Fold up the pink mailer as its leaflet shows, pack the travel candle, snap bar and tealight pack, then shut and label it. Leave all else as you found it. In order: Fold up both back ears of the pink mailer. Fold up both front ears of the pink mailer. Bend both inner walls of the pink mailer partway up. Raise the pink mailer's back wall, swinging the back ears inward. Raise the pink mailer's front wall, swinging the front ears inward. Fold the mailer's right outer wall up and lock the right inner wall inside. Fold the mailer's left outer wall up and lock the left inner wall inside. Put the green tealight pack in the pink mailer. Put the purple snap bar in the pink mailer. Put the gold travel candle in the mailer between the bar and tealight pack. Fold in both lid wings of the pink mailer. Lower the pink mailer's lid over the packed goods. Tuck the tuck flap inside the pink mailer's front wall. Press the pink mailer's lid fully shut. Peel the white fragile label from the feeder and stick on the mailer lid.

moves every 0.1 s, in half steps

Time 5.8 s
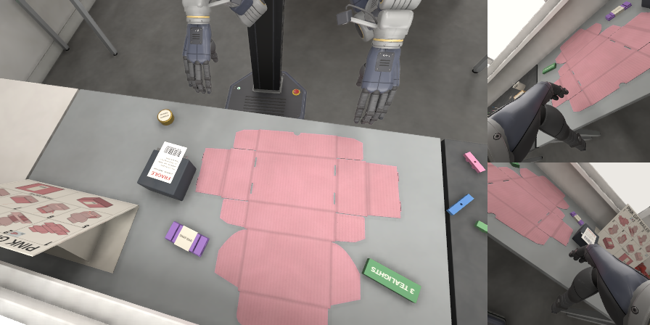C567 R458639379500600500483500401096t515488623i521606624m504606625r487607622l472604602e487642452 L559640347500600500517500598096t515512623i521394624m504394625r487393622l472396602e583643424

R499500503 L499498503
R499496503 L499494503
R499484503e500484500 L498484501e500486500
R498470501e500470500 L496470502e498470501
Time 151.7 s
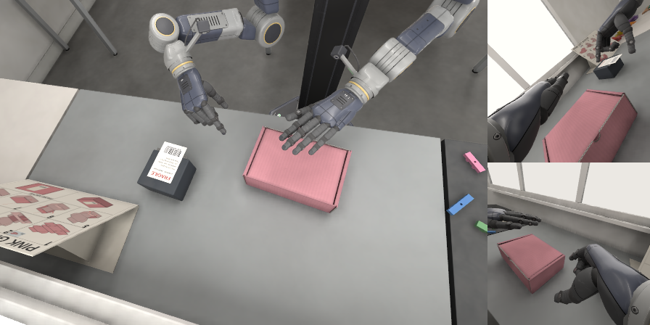C567 R469634338552584481501477403059t515498625i516601625m506544581r488539579l479539580e499628409 L522637320458586469568552552029t555396574i527358599m505346602r482355597l461378585e618624399

Rt500490498m501499494r501500491 Li500499498
Rm500500497r501500498
Ri500501500r500500498 Li500499499
Rt500499500r500501497 Li500499499
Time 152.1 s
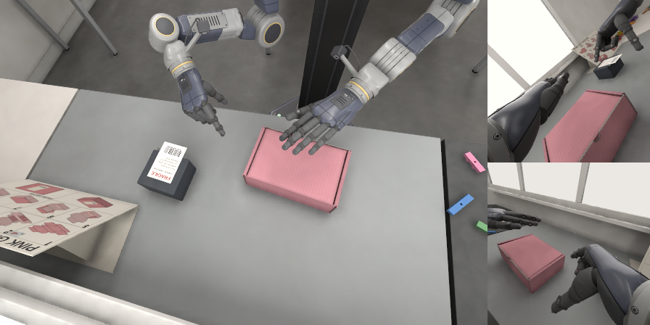C567 R469634338552584481501477403071t515488623i515606624m506543575r490539568l478539560e499628409 L522637320458586469568552552028t556396574i527359600m504347602r482355597l461378585e618624399

R496502502496502502500t500505501i500489502l500500499 L508502498501504497500
R484508503486506504500t500512501i500488501 L525508486501514493500i500499498
R470514503478510506500t500514501i500489500 L538512478500522491500
R466518503477512508500i500494499 L542512476500526491500i500499499
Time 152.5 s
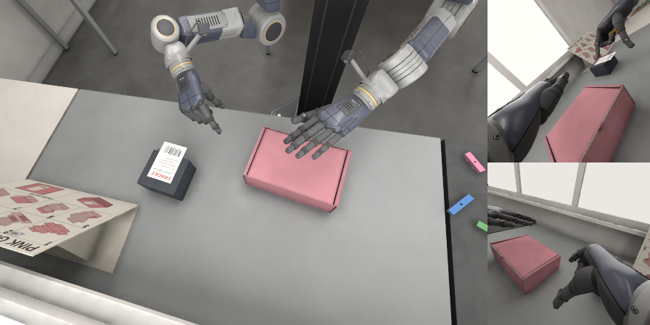C567 R465636337548583472498469405055t515497624i515592626m506544575r490540566l478539560e501628412 L526639318460588473575548545028t556396574i527359600m504347602r482355597l461377585e617625398

R466518503476512509500t500506500i500491499 L541510474501526488500i500499499
R464518503475514507500i500488500 L540510473501528488500
R464520503475514507500t500503498i500488500 L539510471501528488500i500499498
R466520503476512509500t500510500i500488500 L537510472501526488500
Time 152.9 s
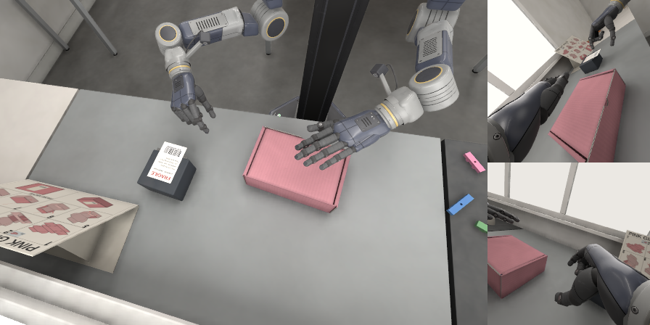C567 R457640337540579452492452413042t515505624i515579625m506544575r490540566l478539559e503628417 L535641311463591482586541529029t556396574i527358600m504347602r482355597l461377585e606627393

R467520504477514508500t500512500i500495500 L537512472501526488500i500498497
R466518503476514509500t500511500i500495500 L537512472501526488500i500499499
R466518503476514509500t500510500 L535512471502526490500i500499499e420492438
R466520503477514508500t500502500i500493499 L535510471501526488500i500499499
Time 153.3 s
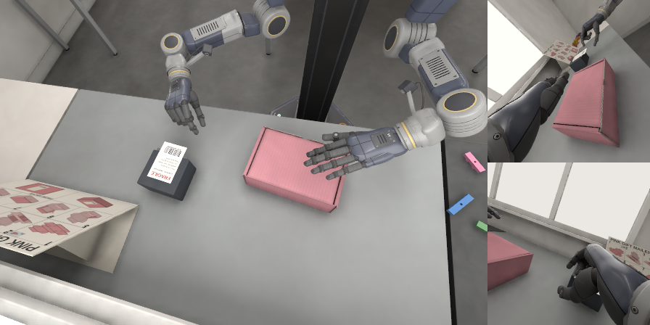C567 R449644337529571435487436424024t515518624i515572626m506543574r490540566l478539559e504627418 L543644305467594490593534511028t556396574i527359600m504347602r482355597l461377585e590627382

R466520503477512508500i500499500 L532510470501526488500i500497497
R466518503476512509500t500503500i500497500 L532510470503526488500
R468518502475514507500t501514497i501489497m500500498r500500498l501500498 L530510469503526488500i500499498
R467520500475514507500t500503500i500501500m501500500r501500500l501500500 L530510469501526488500
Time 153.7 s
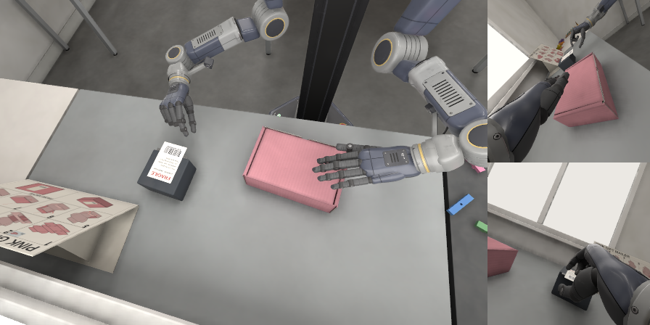C567 R440648336518559421484423438016t515524624i516566625m506543574r490540566l478539559e503627416 L550647298474596497596526492029t556396574i526358599m504347602r482355597l461377585e580623366

R465520501476512509500m500500501r500500501 L530510469501526488500i500500499
R466520503476512509500m500500501r500500501l500500501 L527510468501526488500i500499499
R472518502479512507500 L522508472500524491500i500499499
R485510500489506505500 L513504485
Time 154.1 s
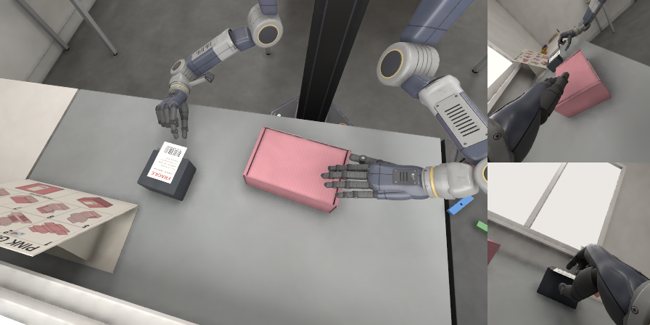C567 R433652336506545411484412455020t515522624i515571625m506543574r490540566l479539559e499628409 L556649291481598502595519473028t556396574i526359601m504347602r482355597l461377585e579617352

L504500498499502498500i500498498
L502498504499500498500i500497496
Li500499498
hold
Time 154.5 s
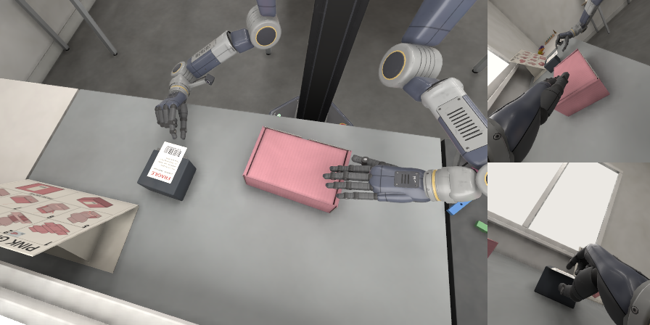C567 R432652336505544410485411456020t515522624i515571625m506543574r490540566l479539559e498627408 L557649291482598502594518472029t556396574i526359600m504347602r482355597l461377585e579617351

L500500500i500500499
R502498499 Li500499499
Li500499499
R503498501 Li501496495
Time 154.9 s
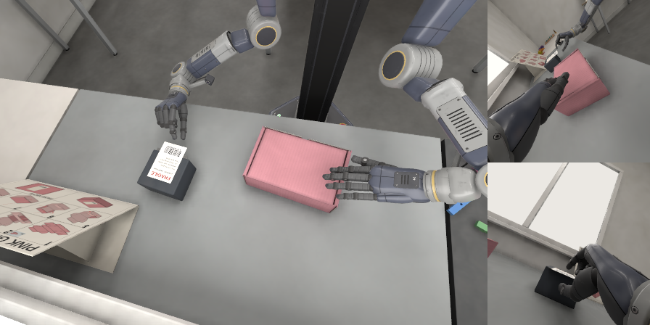C567 R432652336505544410485412456020t515522624i515571625m506543574r490540566l479539559e499627408 L556649290482598502594518472028t556396574i526360601m504347602r482355597l461377585e579617351

hold
hold
R498498492t500503500i500499500
R497498484t500506500i500495500
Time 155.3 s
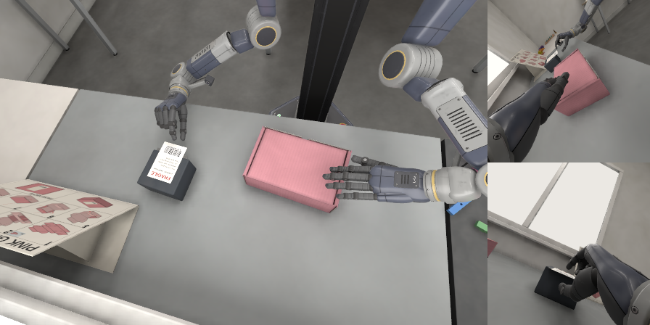C567 R432652334505544410485412456018t515524625i515570625m506543574r490540566l479539559e498627408 L556649290482598502594518472028t556396574i527359600m504347602r482355597l461377585e579617351

R495498480t500506500
R493500481t500505500i500495500
R493500481t500505500i500495500
R493498481t500504500i500495500
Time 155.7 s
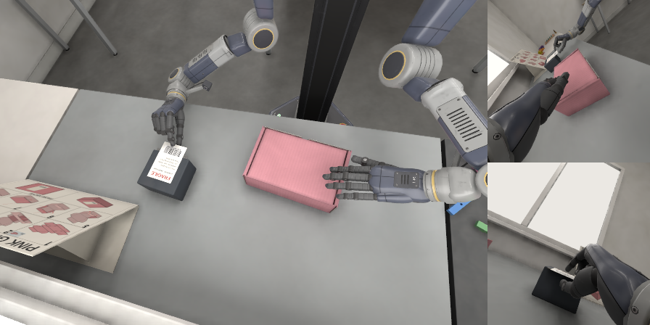C567 R430652330506544410485412456008t515531625i516564626m506543574r490540566l479539559e496627405 L556649290482598502594518472028t556396574i527359600m504347602r482355597l461377585e579617351

R496498482t500504500i500495500e493498481
R496498482t500505500i500495500
R498498490t500505500i501495500
Rt500505500i501495500
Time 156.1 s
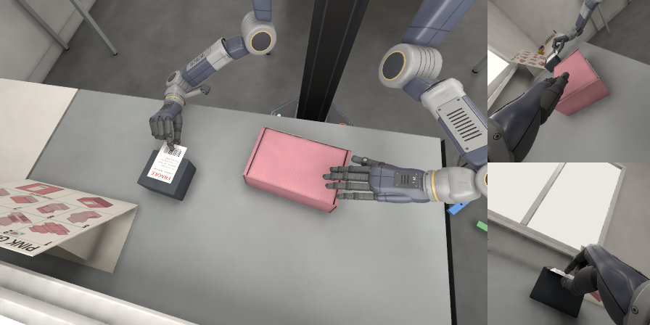C567 R429652327506544410485412456000t515536625i516558626m506543574r490540566l479539559e495627402 L556649290482598503594518472028t556396574i527359600m504347601r482355597l461377585e579617351

Rt500505500i501495500
R501498502t499505500i500495500
Rt500504500i500496500
Rt500505498i500494498m500500499r500500499
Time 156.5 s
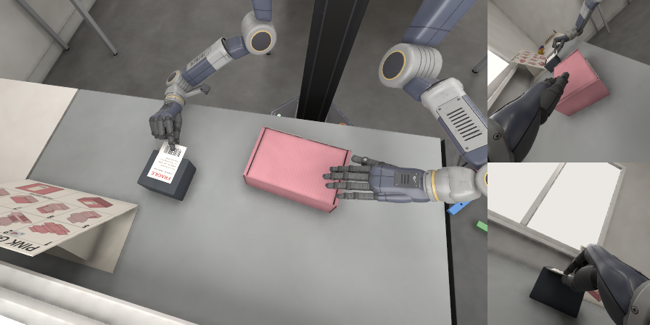C567 R429652327505544410485412456000t515540625i516554626m506543574r490540566l479539559e495627402 L556649290482598502594518472028t556396574i527359600m504347601r482355597l461377585e579617351

Rt501509496i502490496m500500497r500500497l500500498
Rt501513494i502488494l501500497
Rt502513495i502490495m500500497r500500497
Rm500500497r500500497l501501497e500502509
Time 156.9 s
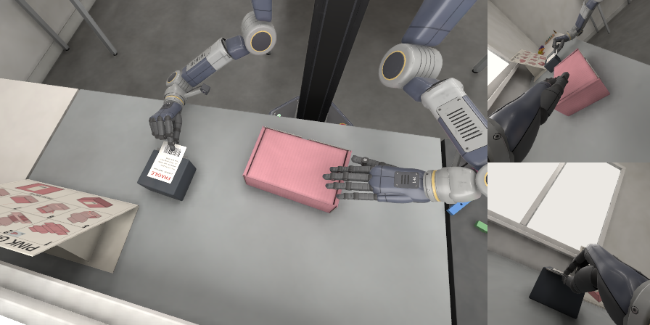C567 R429652326505544410485411456000t515541624i516553625m506543571r490540563l479539557e495627402 L556649290482598502594518472028t556396574i527359600m504347602r482355597l461377585e579617351

Rt501510496i502488495m500500497r500500497
Rm500500497r500500497l500500498e496502520
Rm500500497r500500497l500500498
Re495500518
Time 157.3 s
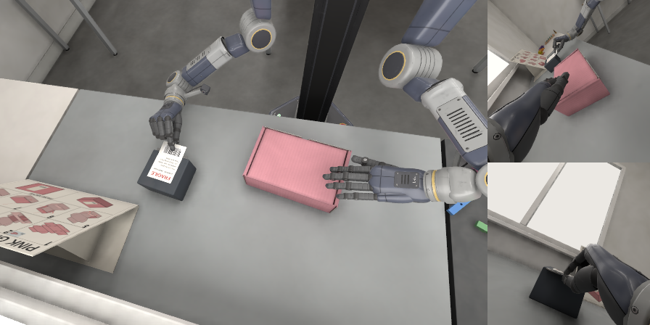C567 R429652326505544410485412456000t515542623i516553625m506544567r490540559l479540554e494627405 L556649290482598502594518472028t556396574i527359600m504347602r482355597l461377585e579617351

Rm500500497r500501498l500501498
Re495500518
hold
Rm500501498r499501499l500501499e496500515
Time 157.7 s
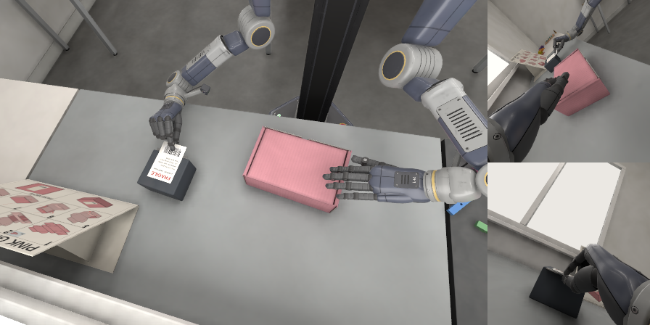C567 R429652326505544410485412456000t515542623i516554625m506544564r490541558l479541552e493627409 L556649290482598502594518472028t556396574i527359600m504347602r482355597l461377585e579617351

hold
Re494500516
Rt501509497r500501499
Re493500514
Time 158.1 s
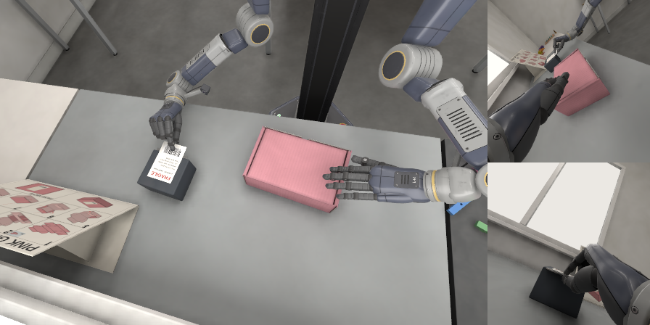C567 R429652326505544410485412456000t515541623i516553625m506545563r490542557l478541551e492628412 L556649290482598503594518472028t556396574i527359600m504347602r482355597l461377585e579617351

R501498502500500500500
R502492504e498500514
R504476509
R505454515
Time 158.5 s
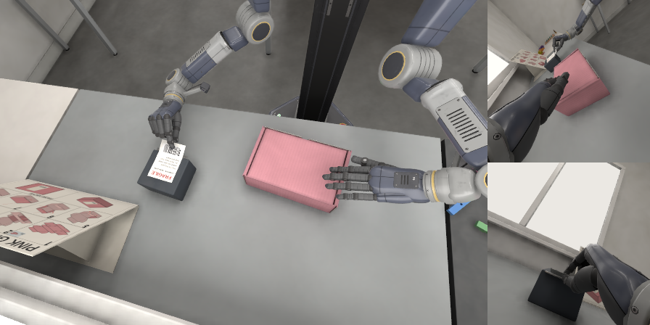C567 R429649327505544410485412456000t515542623i517552625m506545563r490542556l478541551e492628414 L556649290482598503594518472028t556396574i527359600m504347602r482355597l461377585e579617351

R507426519
R509412515
R518412509
R532424503499500498500
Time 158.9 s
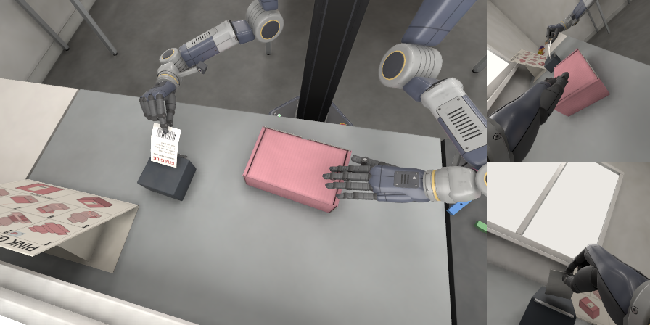C567 R432631330505544410485412456000t515542623i517552625m506545563r490542556l478541551e500628415 L556649290482598502594518472028t556396574i527359600m504347602r482355597l461377585e579617351

R558450497
R580474492497502497500
R595488487497502497500
R603496485498502496500
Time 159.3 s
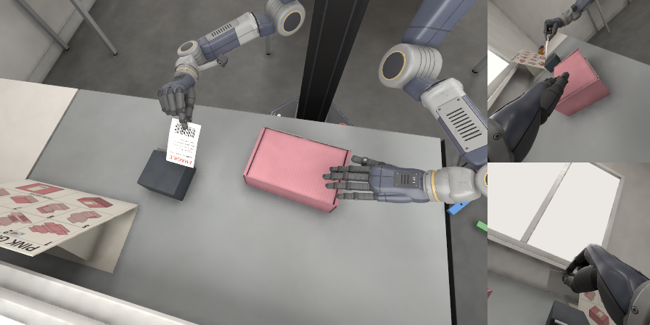C567 R450626327505543410482412457000t515542623i517552625m506545563r490542556l478541551e515626418 L556649290482598502594518472028t556396574i527359600m504347602r482355597l461377585e579617351

R605500484498500496500e586472515
R603500485498500496500
R603500485498502496500
R605500484498500496500e576458516
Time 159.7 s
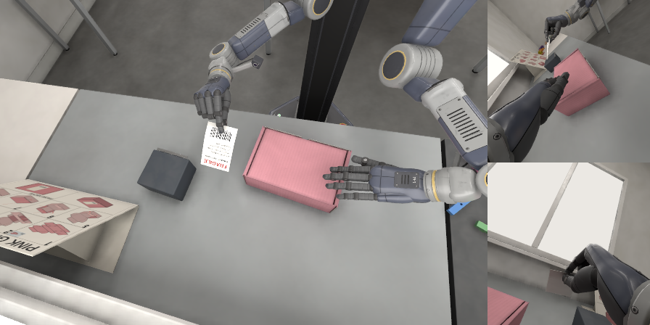C567 R473626323505542410479412457000t515542623i517552625m506545563r490542556l478541551e533619422 L556649290482598502594518472028t556396574i527359600m504347602r482355597l461377585e579617351

R603500485497500497500e583448493
R602500486497500497500e586438480
R603498485498500496500e577434484
R603498485498500496500e571432487
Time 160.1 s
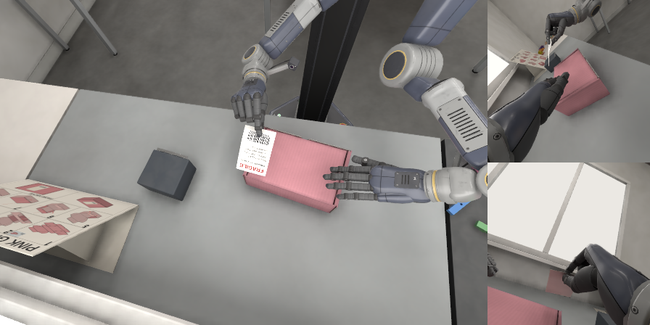C567 R496626319506541409477412459000t515542623i517552625m506545563r490542556l478541551e551605419 L557649290482598502594518472029t556396574i527359600m504347601r482355597l461377585e579616351

R603500485498502496500e564428481
R589500487498502496500e547438487
R550498494e522468496
hold
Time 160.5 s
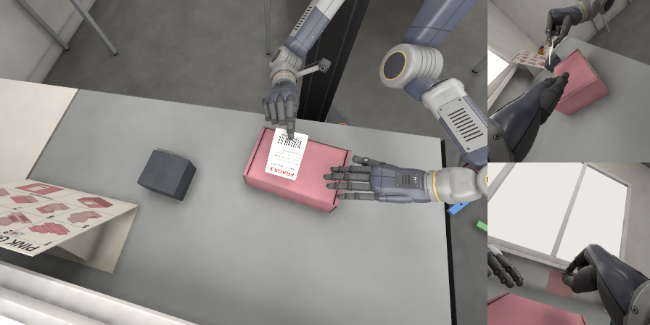C567 R511626317505540409475412460000t515542623i517552625m506545563r490542556l478541551e562593417 L557650290482598503594518472029t556396574i527359600m504347602r482355597l461377585e579617351

Li500500499
hold
R499500503
Li500499499
